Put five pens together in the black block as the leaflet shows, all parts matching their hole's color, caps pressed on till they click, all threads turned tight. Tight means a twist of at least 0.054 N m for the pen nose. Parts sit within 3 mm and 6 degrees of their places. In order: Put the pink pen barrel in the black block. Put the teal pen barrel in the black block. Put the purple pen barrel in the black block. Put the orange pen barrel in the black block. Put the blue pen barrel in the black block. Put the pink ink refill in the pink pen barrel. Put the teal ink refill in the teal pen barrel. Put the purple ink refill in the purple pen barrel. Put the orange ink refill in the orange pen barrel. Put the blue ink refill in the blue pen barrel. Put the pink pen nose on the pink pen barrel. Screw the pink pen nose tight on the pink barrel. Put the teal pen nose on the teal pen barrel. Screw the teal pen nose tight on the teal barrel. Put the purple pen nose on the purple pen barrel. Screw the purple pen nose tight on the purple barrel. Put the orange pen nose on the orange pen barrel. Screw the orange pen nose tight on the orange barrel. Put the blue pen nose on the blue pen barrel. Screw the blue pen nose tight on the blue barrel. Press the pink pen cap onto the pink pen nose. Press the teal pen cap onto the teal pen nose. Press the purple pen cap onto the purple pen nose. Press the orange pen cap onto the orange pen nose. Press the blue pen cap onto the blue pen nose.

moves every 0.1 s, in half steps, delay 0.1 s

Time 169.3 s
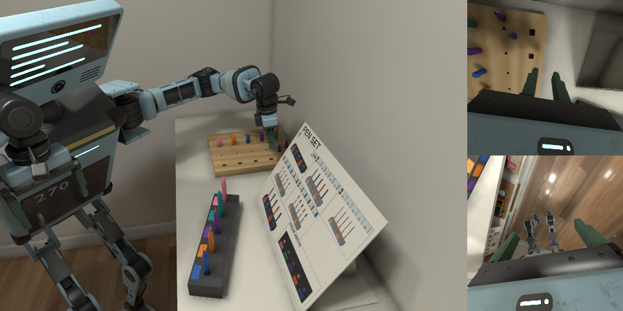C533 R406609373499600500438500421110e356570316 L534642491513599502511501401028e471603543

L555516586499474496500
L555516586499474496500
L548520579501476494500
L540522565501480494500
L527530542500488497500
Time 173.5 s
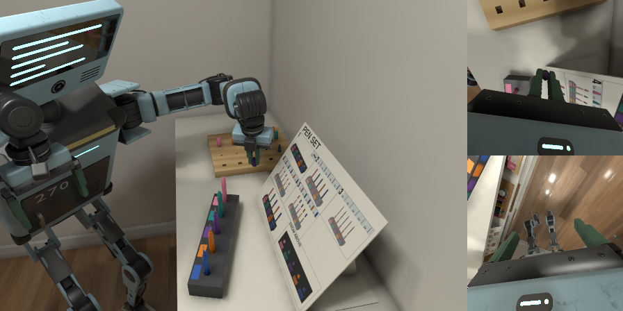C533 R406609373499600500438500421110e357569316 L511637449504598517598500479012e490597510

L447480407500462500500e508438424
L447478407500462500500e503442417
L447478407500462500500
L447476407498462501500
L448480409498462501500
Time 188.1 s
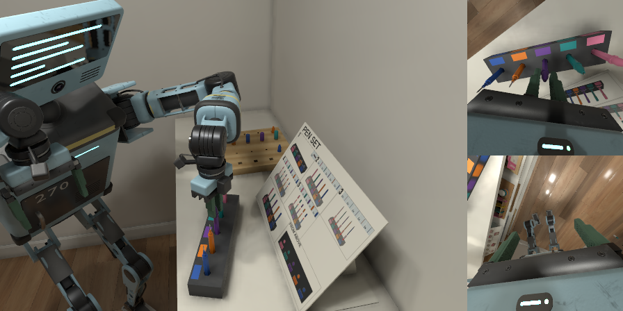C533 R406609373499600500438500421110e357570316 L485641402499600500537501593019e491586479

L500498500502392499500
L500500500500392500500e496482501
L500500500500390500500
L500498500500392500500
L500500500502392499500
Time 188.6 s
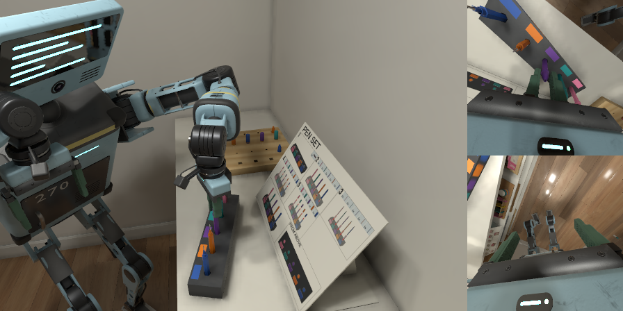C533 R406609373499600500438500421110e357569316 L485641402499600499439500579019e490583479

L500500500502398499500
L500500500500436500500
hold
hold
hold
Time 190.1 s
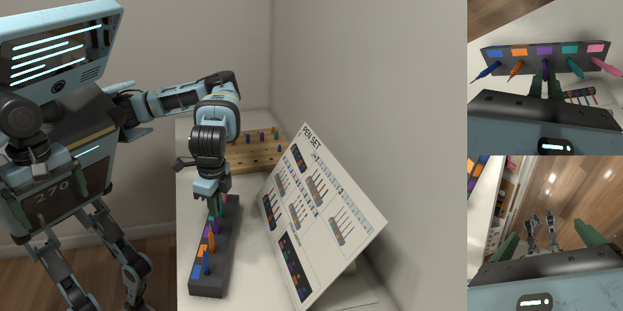C533 R406609373499600500438500421110e356569316 L485641402500600499559501581012e491587479

L498502501500610500500
L500502500500608500500
L500502500501608502500
L500502500500608503500e500504497
L500502500498610501500
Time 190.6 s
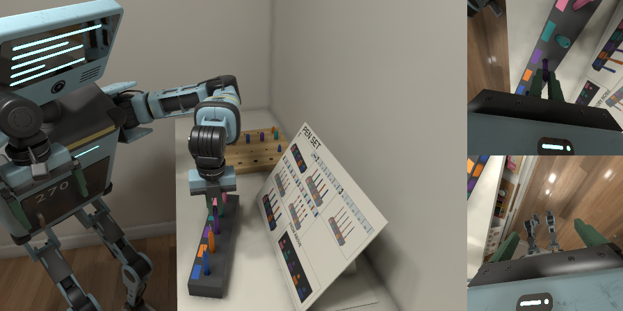C533 R406609373499600500438500421110e356570316 L485641402499600500600500491012e492589479

L500500500498610501500
L500502500500608500500
L500502500500608500500
L500502500498608501500e501506502
L500502500500610503500
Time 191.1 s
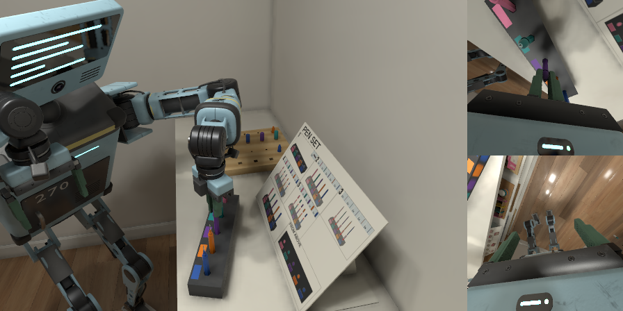C533 R406609373499600500438500421110e357569316 L485641402500600499544499410012e492592479

L500502500501610502500
L500502500500608500500
L500502500498608501500e502508499
L500502500498610501500
L500502500500608500500
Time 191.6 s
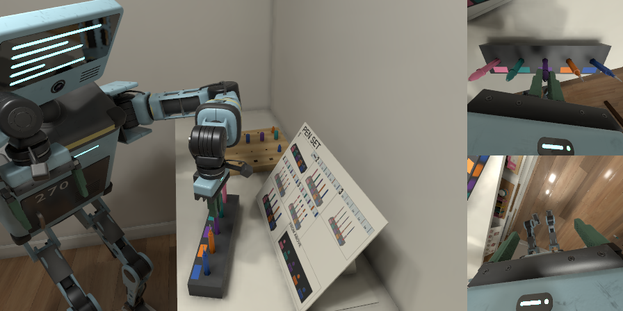C533 R406609373499600500438500421110e356569316 L485641402499600499445499416012e492595479

L500502500500608500500e500502497
L500502500500610500500
L500500500498594501510
L500500500500516500507
L500500500500434500500
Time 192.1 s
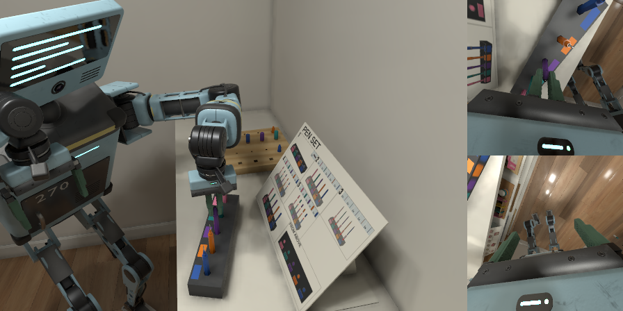C533 R406609373499600500438500421110e357570316 L485642402500600500403499474021e493596478

L499500498500398500500e500490503
L500500500500390500500
L500500500503388500500
L500500500503388500500
L500500500502390499500e497488500
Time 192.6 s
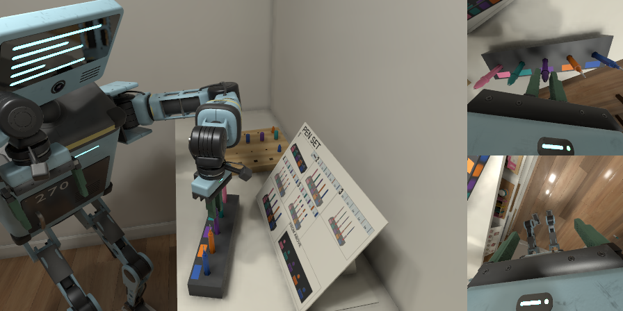C533 R406609373499600500438500421110e357570316 L485642402499600500471500404019e492594478

L500500500499390498500
L500498500499390498500
L501500502500390500500
L500500500501390502500e498490501
L500500500503390500500
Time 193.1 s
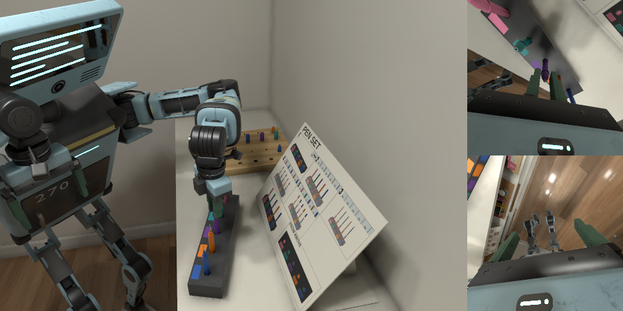C533 R406609373499600500438500421110e357569316 L485642402499600499568500426019e492592479

L500500500502390499500
L500500500502388499500e498490501
L500500500500388500500
L500500500500390500500
L500500500502390499500e497486500
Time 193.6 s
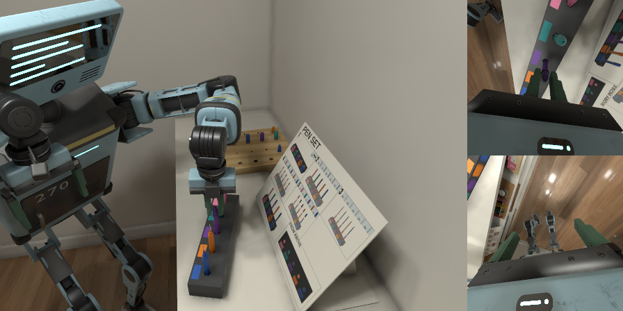C533 R406609373499600500438500421110e356569316 L485642402499600499598501521019e492590479

L500500500502390499500
L500500500502390499500
L500500500502388499500
L500500500502388499500e496484498
L500500500500390500500
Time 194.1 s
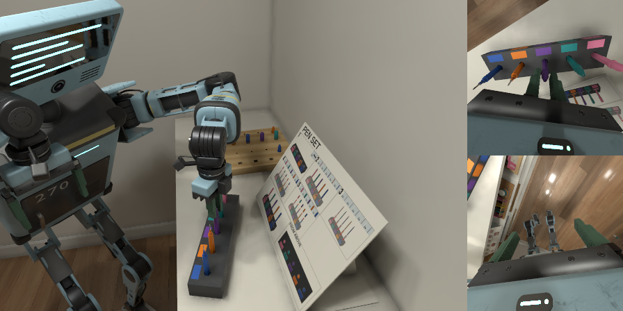C533 R406609373499600500438500421110e356569316 L485642402499600500530500595019e491586479

L500500500500390500500
L500500500502390499500
L500500500502390499500e495482496
L500498500500396500500
L500500500500436500500
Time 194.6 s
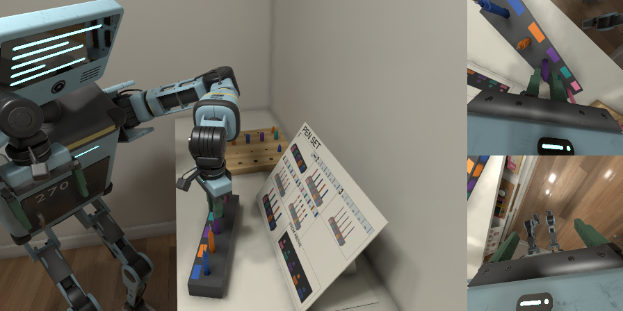C533 R406609373499600500438500421110e357570316 L485641402499600499434500575019e490583479

L500500500500478500500
hold
L500500500500500500481
hold
hold
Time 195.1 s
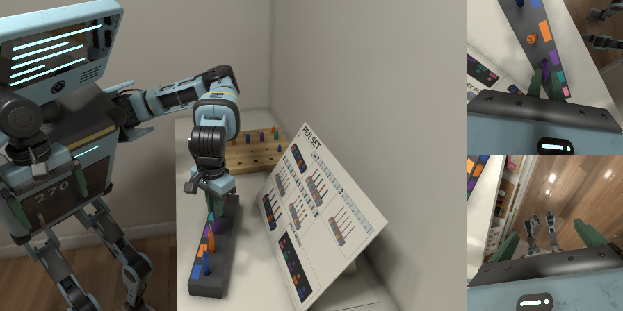C533 R406609373499600500438500421110e357570316 L485642402499600499427500568012e490582479

hold
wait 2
L500500500500546500500
L500500500500592500500
L500500500500608500500
L500500500500604500500e502508503
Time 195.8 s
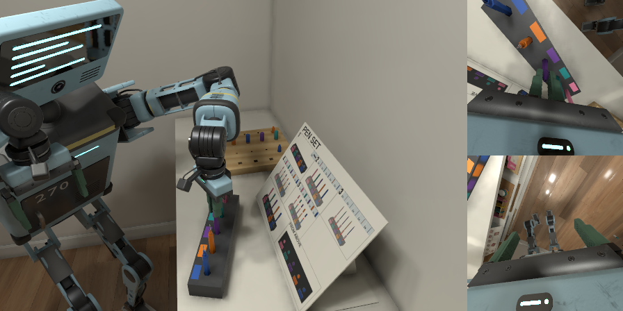C533 R406609373499600500438500421110e357570316 L485642402500600500463500593012e491585479

L500500500498578501500
L500500500500552500500
L500500500500540500500
L500500500500536500500
L500500500500536500500
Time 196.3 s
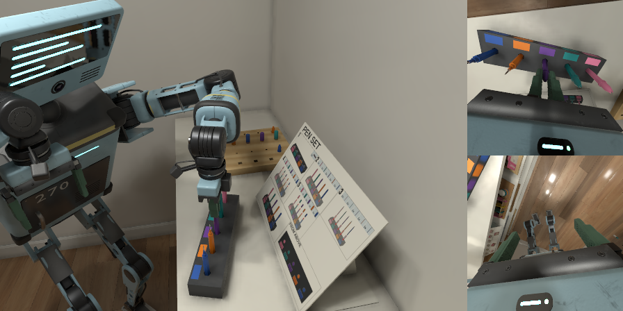C533 R406609373499600500438500421110e357570316 L485642402500600500523500597012e491586479

L500500500498540501500
L500500500498566501500e501504502
L500500500500594500500
L500502500500606500500
L500502500498604501500
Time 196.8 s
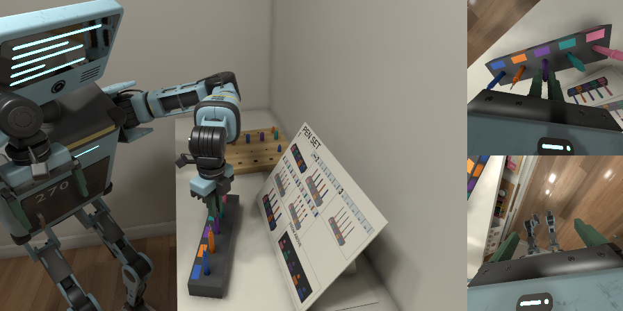C533 R406609373499600500438500421110e357569316 L485642402500600500576500565012e491588479

L500500500498578501500e501506502
L500500500500550500500
L500500500500538500500
L500500500501536502500
L500500500501536502500
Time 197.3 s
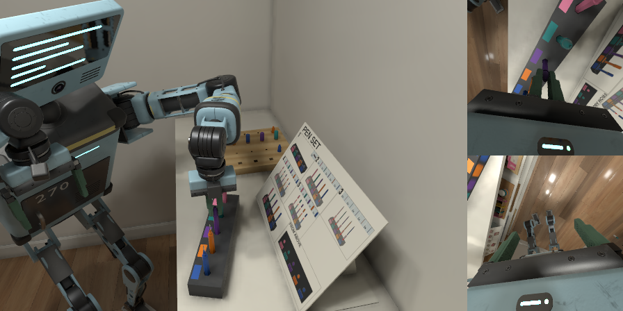C533 R406609373499600500438500421110e357570316 L485642402500600500599500514012e492590479

L498500501498542501500
L498500501498566501500e501500504
L500500500500594500500
L500500500500606500500
L500502500500608503500
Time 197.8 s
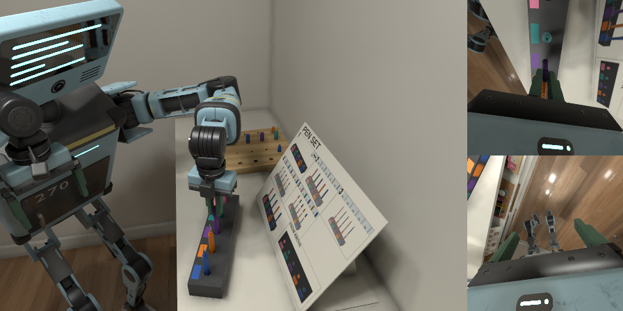C533 R406609373499600500438500421110e356569316 L485642402500600500586500449012e492591479

L500502500500610503500e500506497
L500502500500604500500
L498500501500570500500
L498500501500534500500
L500500500501518502500
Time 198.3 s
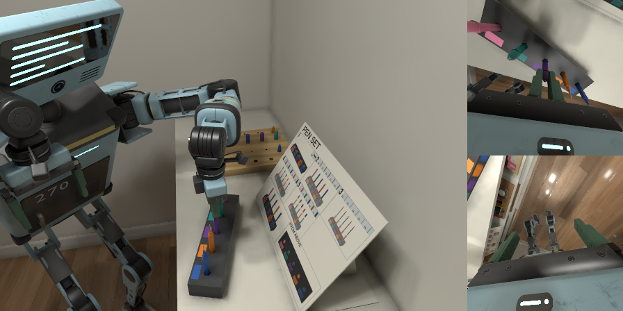C533 R406609373499600500438500421110e356569316 L485642402500600499520500402012e492593479

L500500500501514502500
L500500500500514500500
L498500501500516500500
L500500500500528500500
L500500500500540503500
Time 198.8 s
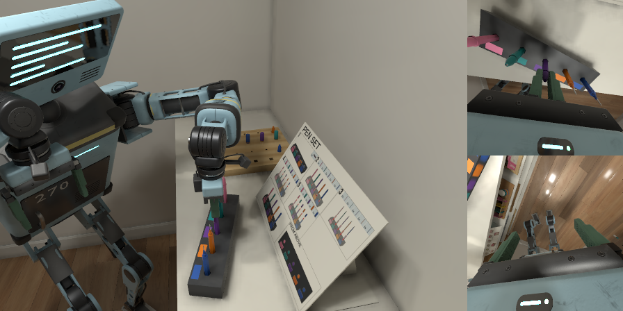C533 R406609373499600500438500421110e356569316 L485642402500600500505500400012e492594479

L500500500500544503500
L500500500500544500500
L500500500500544500500e502498499
L500500500500544500500
L500500500500544500500
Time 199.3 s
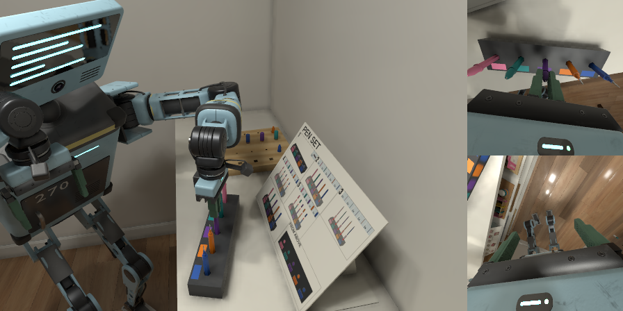C533 R406609373499600500438500421110e356569316 L485642402499600500463499407012e492594479

L500500500500546500500
L500500500500546500500
L500500500500544500500
L500500500500544500500
L500500500500544500500
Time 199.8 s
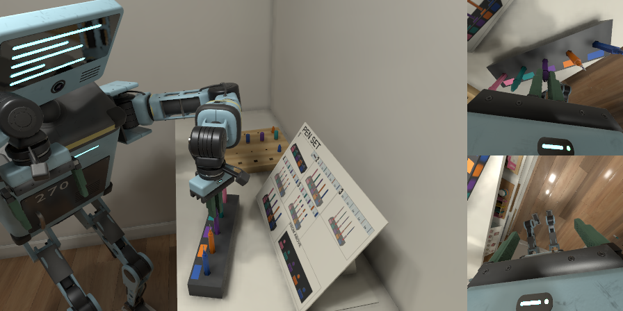C533 R406609373499600500438500421110e356569316 L485642402500600500428500430012e493596478

L500500500500484500500
hold
hold
hold
hold
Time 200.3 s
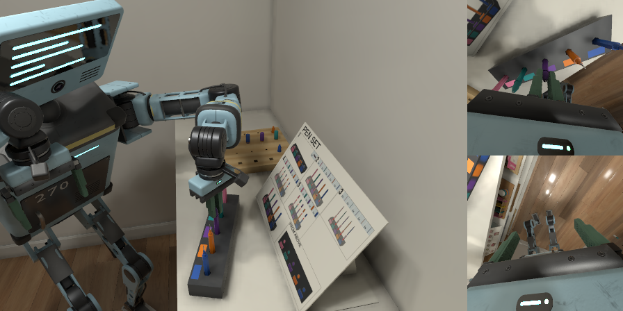C533 R406609373499600500438500421110e356569316 L485642402500600500430500428012e493596478

L500500500500494500500
L500500500500488500516
L500500500500490500500
hold
hold
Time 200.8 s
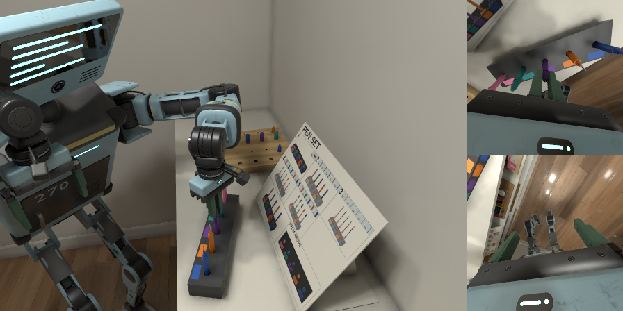C533 R406609373499600500438500421110e356569316 L485642402500600500435500424012e493596478

hold
hold
L500498500
L500490500
L500480500
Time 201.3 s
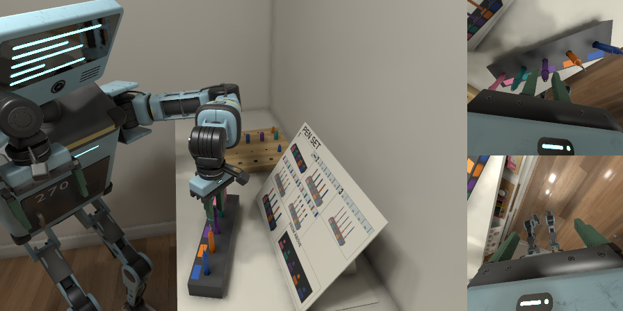C533 R406609373499600500438500421110e356569316 L485641402500600500435500424028e493595478

L500468500
L502460503
L509456523500494500500
L519460548500488500500e499476544
L529480573500482500500
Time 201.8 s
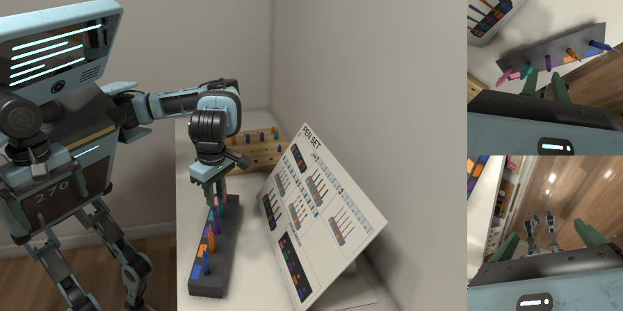C533 R406609372499600500438500421110e356570316 L487631407500600499438500422028e492591483

L534502591500476500500
L537512598500474500500
L538514600501476502500
L538514600501476502500
L537512598500474500500
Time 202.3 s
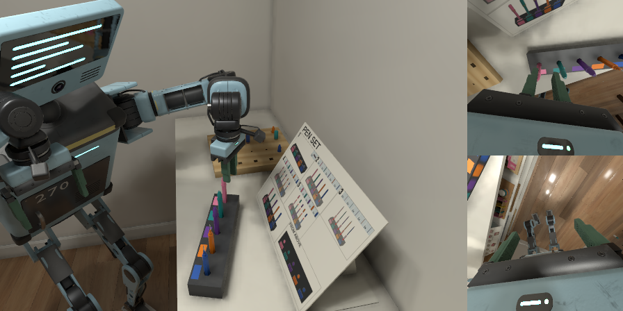C533 R406609373499600500438500421110e356570316 L497633433500600499458499409028e490595509

L537512598502474499500e470508589
L537512598502476499500
L537512598500476500500
L537514598501474502500
L539514597501474502500
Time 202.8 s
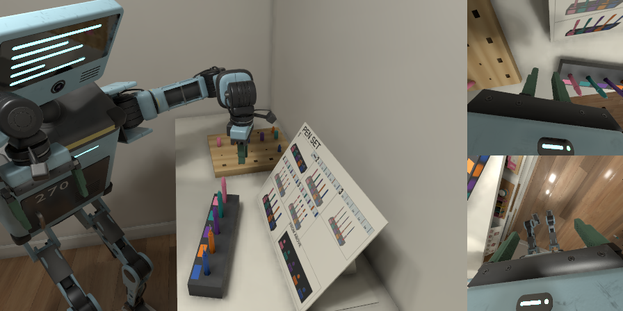C533 R406609373499600500438500421110e356569316 L506636458500600499478499402028e482598527

L539512597502474499500
L537512598502476499500
L538512600500476500500
L537512598500474500500
L537512598502474499500
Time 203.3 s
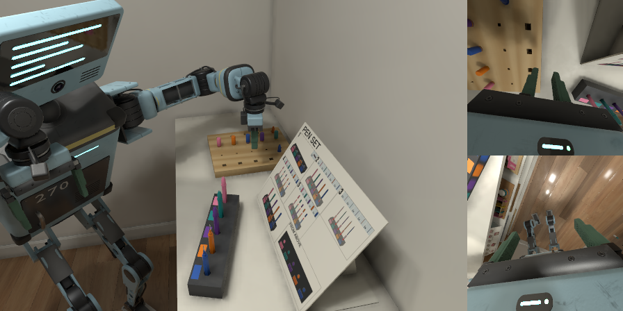C533 R406609373499600500438500421110e356569316 L517640488500600499505499400028e469603545

L539514597502476499500
L539514597500476500500
L538512600500474500500
L537512598502474499500
L539512597502474499500
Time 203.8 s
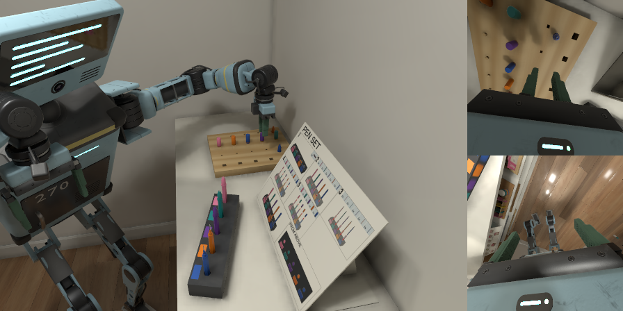C533 R406609373499600500438500421110e356569316 L528643515500600499528499404028e462604552

L539512597502474499500
Re499500498 L537514598502476499500e498508501
L536514597500476500500
L535514588499476498500
L530520574502478499500
